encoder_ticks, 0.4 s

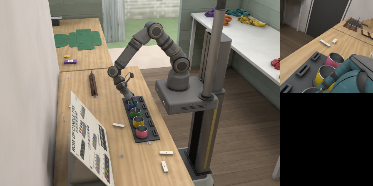R joints 6 32 15 108 39 67 -99, 359 156 88, -43 5 -90, 0 100 5, 0, tips 13 31 105, 14 44 106, 5 37 60. Torso joints 588. Base. Camera 619 1413 971, -19 -83 -53, -98 21 1
2122,2409,2214,3272,2487,2811,927,0,13,31,105,14,44,106,5,37,60,588,0,0,2048

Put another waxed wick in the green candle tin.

2121,2421,2214,3272,2487,2799,919,0,13,33,104,14,43,105,5,37,60,588,0,0,2048
